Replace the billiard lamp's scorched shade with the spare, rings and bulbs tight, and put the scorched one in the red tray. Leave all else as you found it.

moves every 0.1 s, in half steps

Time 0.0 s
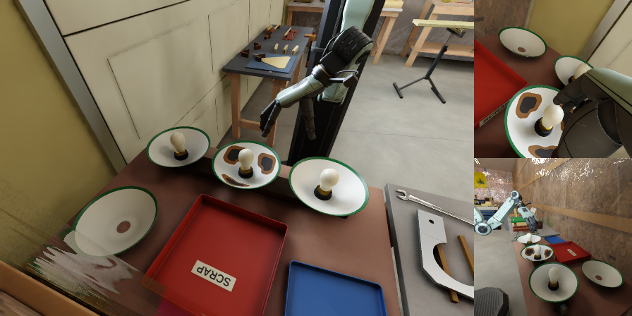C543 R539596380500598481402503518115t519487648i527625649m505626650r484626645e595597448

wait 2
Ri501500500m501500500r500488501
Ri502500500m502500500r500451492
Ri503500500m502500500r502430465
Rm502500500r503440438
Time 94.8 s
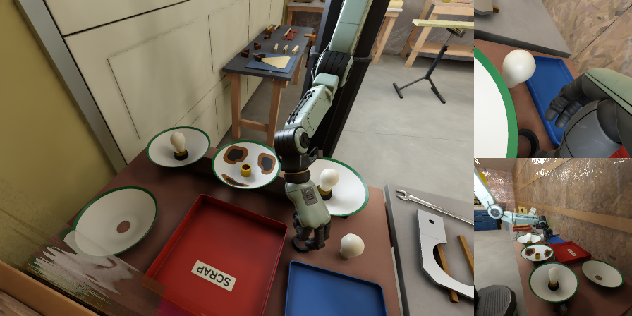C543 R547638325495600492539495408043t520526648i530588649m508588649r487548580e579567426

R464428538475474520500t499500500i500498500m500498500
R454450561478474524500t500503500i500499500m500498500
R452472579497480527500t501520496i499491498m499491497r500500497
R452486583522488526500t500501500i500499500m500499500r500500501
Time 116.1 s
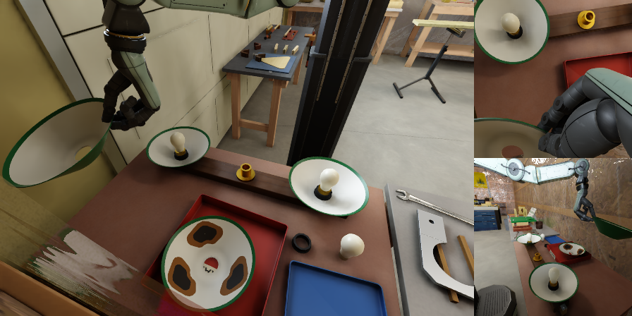C543 R433564352428564474560577522000t522545649i533560650m510561649r486552567e526509406

R529514518497534505500
R540520526498550506500
R549526531500562507500i496483492
R549530534500570507500
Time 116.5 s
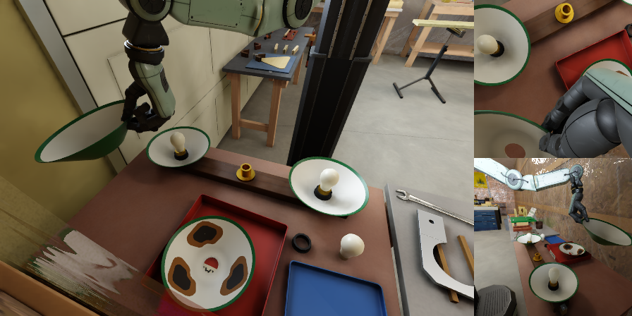C543 R440569358422562500562578499000t521545648i528562650m508561649r486552567e532521407

R551532535500572507500i498481491m498484491
R550530537501572506500
R549530539501572506500t501538481i501479490m498485491
R547528537501570506500
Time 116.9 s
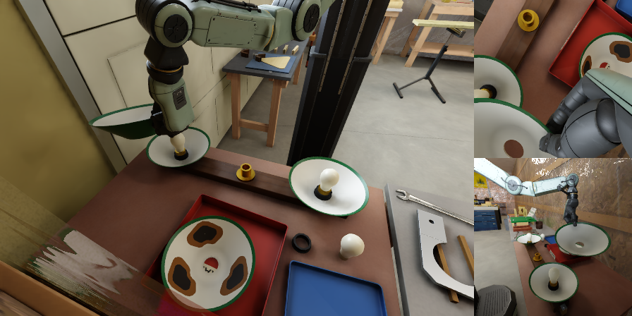C543 R452577368432560542550580467000t521545648i525562650m508560649r486552567e537526406

R549528539502570504500
R548526540504572505500t500538481i499481492
R545528541504572505500
R542528541505572503500
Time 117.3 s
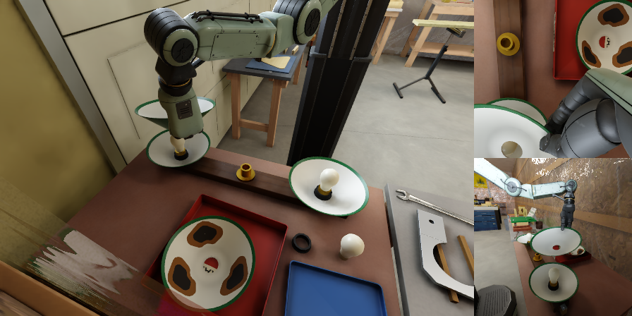C543 R463583378463558572524581447000t520545648i523562650m509561649r486552567e538528407

R540528542504572500500i501478490
R540528542504572500500
R537530543504570500500t499538481i500479490
R534532543506570499500i497487494m497483491
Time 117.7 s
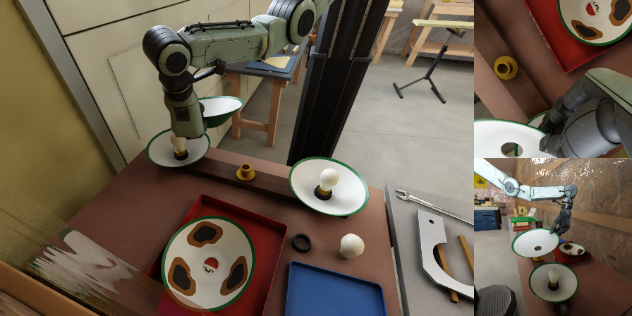C543 R474590388506557582493582443000t520544649i531559650m510562649r486552567e535529411

R530534543507572497500i496490496
R526536541506572499500
R522536540504570498500i496487494m500484491
R519538541506570494500i497485493m500485492
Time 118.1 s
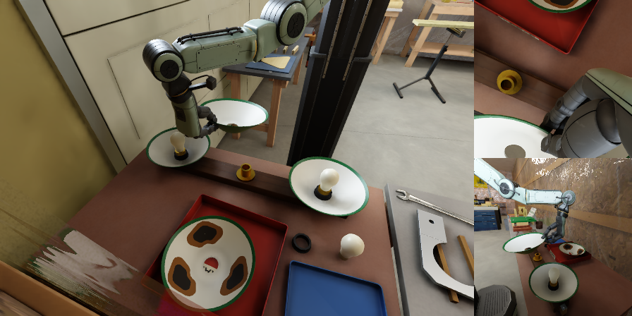C543 R481599396549555567467584456000t518545648i530561650m506561649r486552567e532532419

R515538540506572494500
R514538537504572493500
R512540536503570495500i496490496m495481489
R511540535502570494500t502538481i495491497
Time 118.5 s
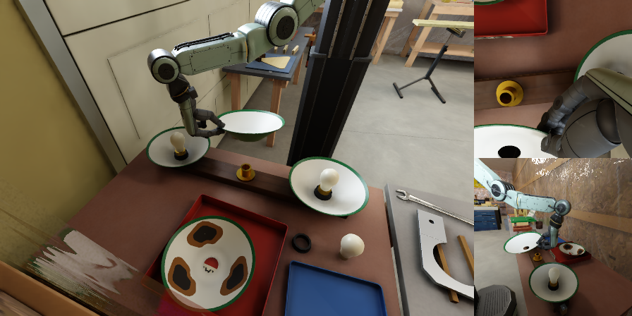C543 R485608403580551532452586481000t518545648i533559649m511563650r486552567e529536430

R507536533501570491500
R507534533501570491500i495488495m498482489
R510532533500572493500i496487494m499482490
R513530532500572493500
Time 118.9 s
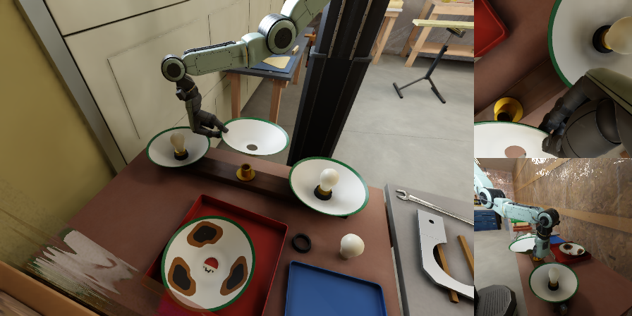C543 R487616408587548485453588508000t516546648i531560650m507562650r486552567e534547443

R516526531498570492500
R519522529495570492500
R522518528495570492500
R525516528495568492500t505537481m500483490
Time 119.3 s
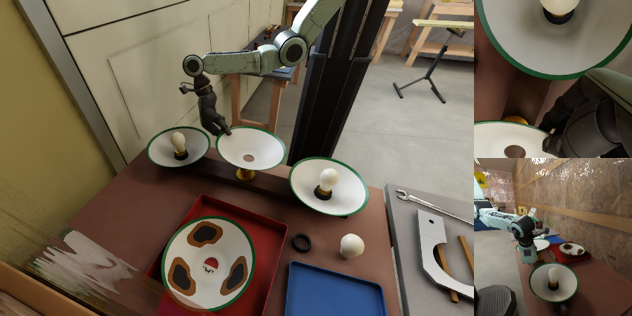C543 R490621413567544441466590529000t516546648i531561650m506562650r486552567e550561455

R527516524496558495500
R524518518495544497500
R513520509495524497500
R503522502
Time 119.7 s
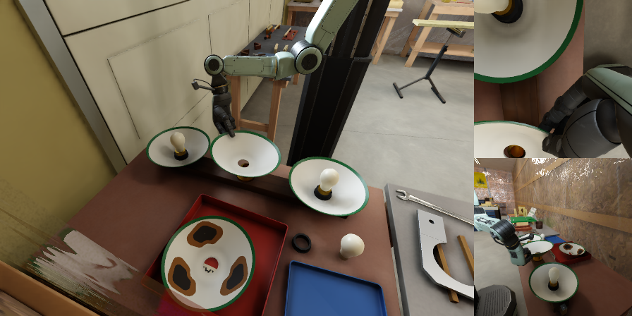C543 R494626416544542421478591536000t517546648i531561650m507563650r486552567e565569460

R497514501t506537482i496486494m499482490
R497504501498498496500
hold
R502496501497500498500m497481489
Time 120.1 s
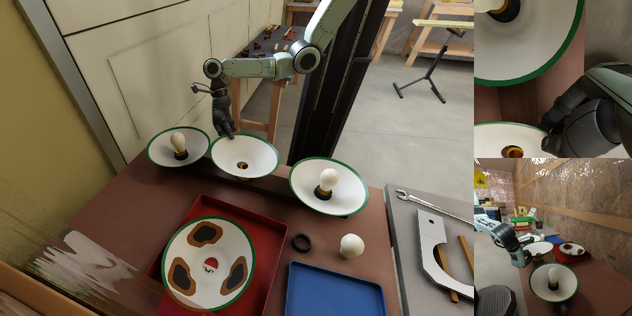C543 R494628416545541421480591536000t518546648i533560650m510563650r486552567e563568460

hold
hold
R503496499500500493500
R503494499505500484500
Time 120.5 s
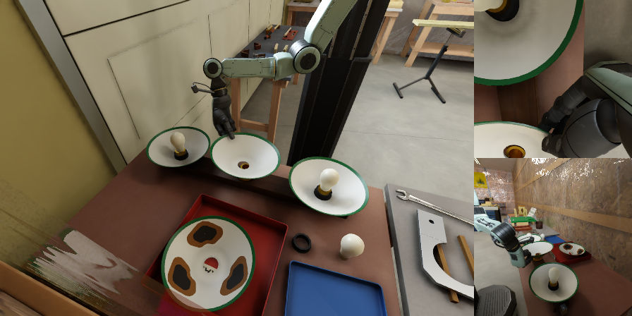C543 R494627416545541421482591537000t517546648i533560650m508563650r486552567e563568460

R503494499506500480500
R503494499505500482500
R503496499t507537482
R503498499498498496500
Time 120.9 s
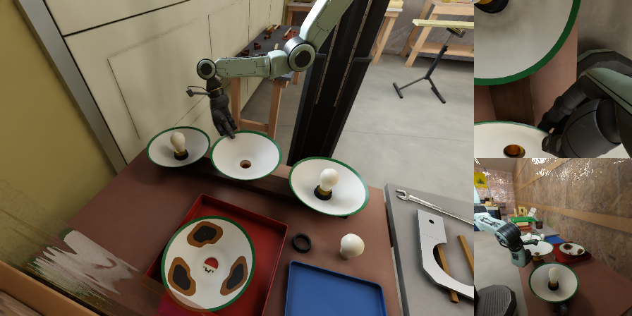C543 R494627416550540423492591541000t517546648i533560650m508563650r486552567e558565459

hold
hold
R498500499i494485494
R495506497
